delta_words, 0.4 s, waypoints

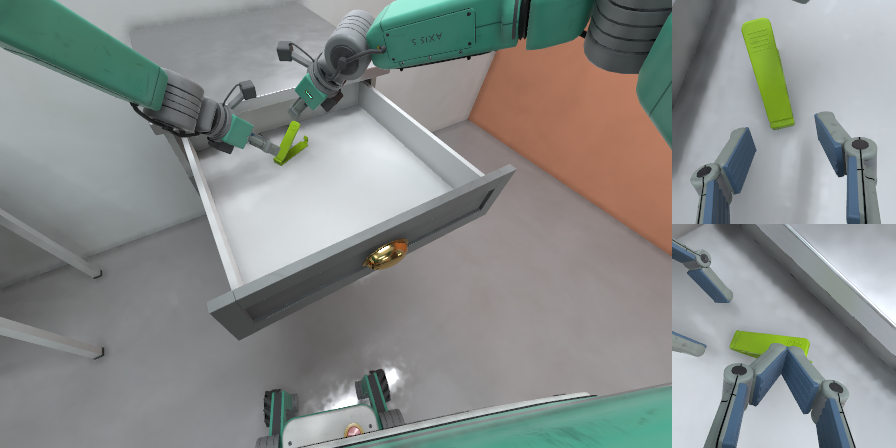R -92 332 570, -55 74 40, 49 -10 87, 0. L -162 387 523, 43 75 50, 77 -1 -63, 49. Base. Camera 466, 0 80 61, 100 0 0

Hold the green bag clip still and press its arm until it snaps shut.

R left 7 down 6 away 8 tipaway 1 open 1 L right 1 down 8 away 8 tipnear 1 ccw 2 tipleft 2 B500500500
